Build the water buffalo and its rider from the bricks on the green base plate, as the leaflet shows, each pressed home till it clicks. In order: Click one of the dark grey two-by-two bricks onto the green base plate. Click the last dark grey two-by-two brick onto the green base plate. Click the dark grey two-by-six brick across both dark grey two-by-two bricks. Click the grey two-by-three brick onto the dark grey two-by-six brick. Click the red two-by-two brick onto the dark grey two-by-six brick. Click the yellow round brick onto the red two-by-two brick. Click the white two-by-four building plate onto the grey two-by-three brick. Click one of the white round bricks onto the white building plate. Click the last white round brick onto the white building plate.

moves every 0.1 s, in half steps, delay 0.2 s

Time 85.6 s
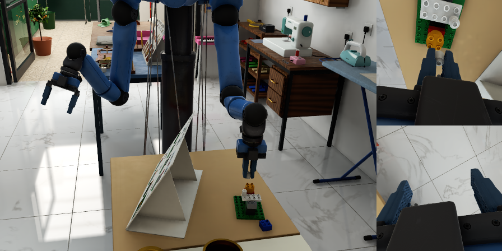C525 R375642592470584455405473512094e422652663 L557677533500600500400500500014e546633614

L514546478498502499500
L505542493
L501526498
L499512502
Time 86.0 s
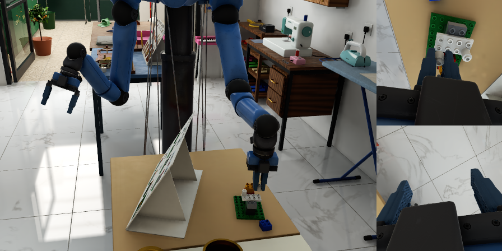C525 R375642592470584455405473512094e422652663 L564684525500600500400500501014e550623603

hold
hold
hold
L498502499
L499504497
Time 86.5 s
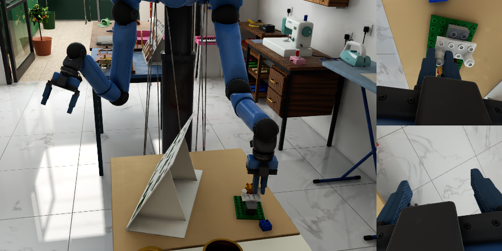C525 R375642592470584455405473512094e422652663 L563686525500600500400500501014e550623604

hold
L500502500
L499506502
L499508502
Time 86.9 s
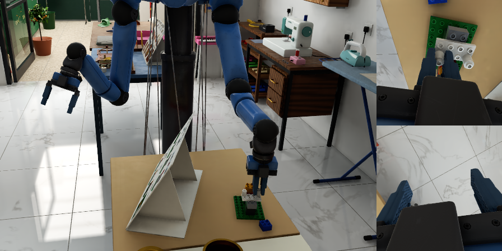C525 R375642592470584455405473512094e422652663 L563686524500600500400500501014e550623603

L499508502
L499512502
hold
hold
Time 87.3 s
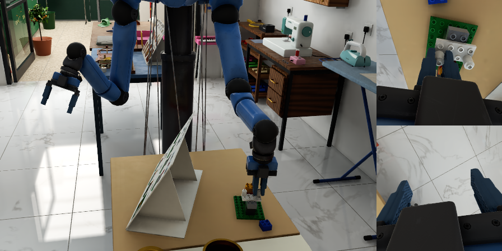C525 R375642593470584455405473512094e422652663 L563687524500600500400500501014e550622603

L501510503
L501506503
L499500502
L499496502
L499494502
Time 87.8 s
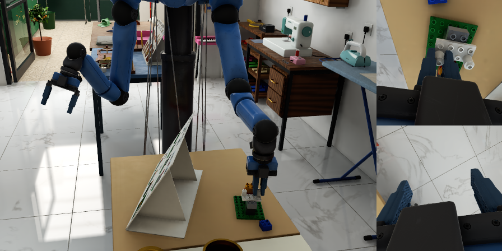C525 R375642592470584455405473512094e422652663 L563687524500600500400500501014e550623603

hold
hold
hold
L501500498
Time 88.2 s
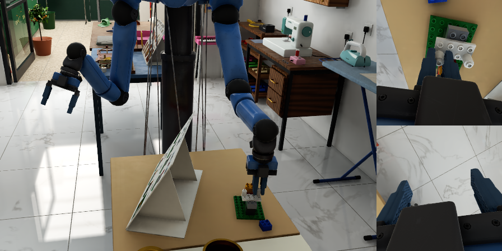C525 R375642592470584455405473512094e422652663 L563686525500600500400500501014e550623603

hold
L502502501
hold
L500504500
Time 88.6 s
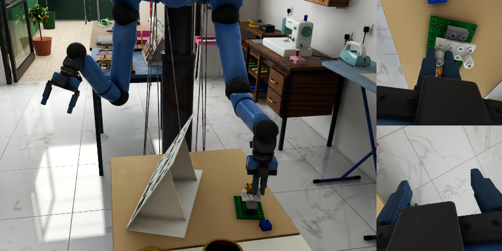C525 R375642592470584455405473512094e422652663 L563686524500600500400500501014e550623603

L500506500
L500508500
L500510500
hold
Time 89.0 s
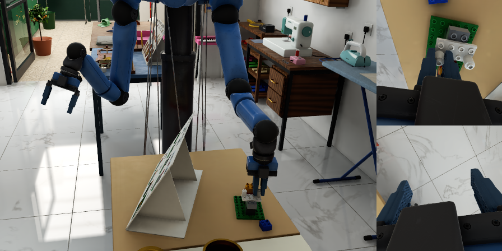C525 R375642592470584455405473512094e422652663 L563687524500600500400500501014e550622603

hold
L499502502
L499500502500500500517
hold
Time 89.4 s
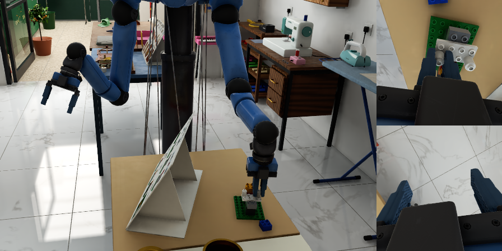C525 R375642592470584455405473512094e422652663 L563688524500600500400500501014e550622603

L500500500
hold
hold
hold
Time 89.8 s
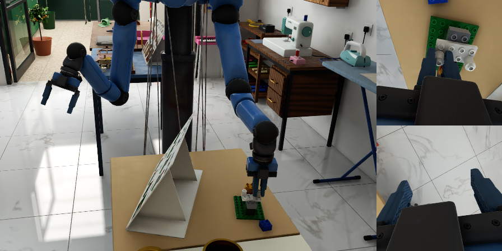C525 R375642592470584455405473512094e422652663 L563688524500600500400500501023e550623603

hold
hold
L500486500
L500470500
L499446502
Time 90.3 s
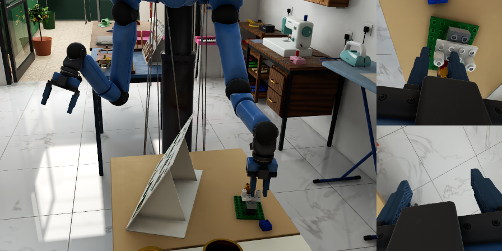C525 R375642592470584455405473512094e422652663 L563688524500600500400500501031e550623603

L499426502500500500540
L500420500500500500540
L500424500500500500540
L500438500502500501540
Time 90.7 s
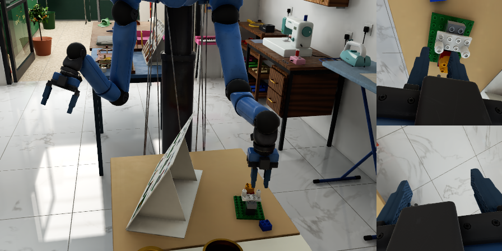C525 R375642592470584455405473512094e422652663 L563677524500600500400500501031e550623603

L500454500502500501540
L502468501500500500537
L500480500
L500492500
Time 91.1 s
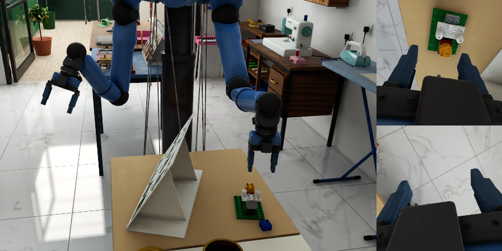C525 R375642592470584455405473512094e422652663 L563662524500600500400500501071e551621601

hold
hold
hold
hold
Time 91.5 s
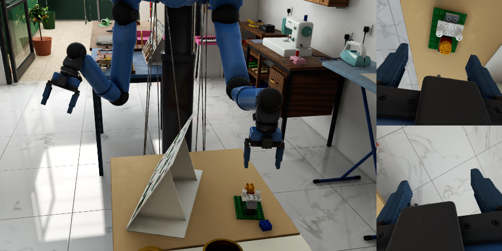C525 R375642592470584455405473512094e422652663 L563660524500600500400500501094e551620601

hold
hold
hold
hold
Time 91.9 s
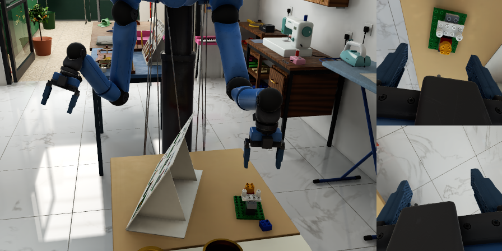C525 R375642592470584455405473512094e422652663 L563660524500600500400500501094e551620601

hold
hold
hold
hold
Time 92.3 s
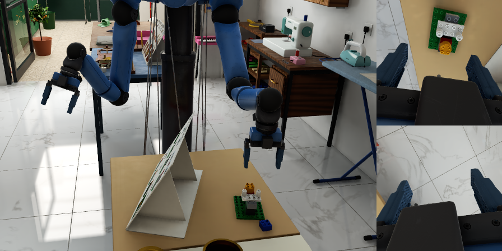C525 R375642592470584455405473512094e422652663 L563660524500600500400500501094e551620601

done
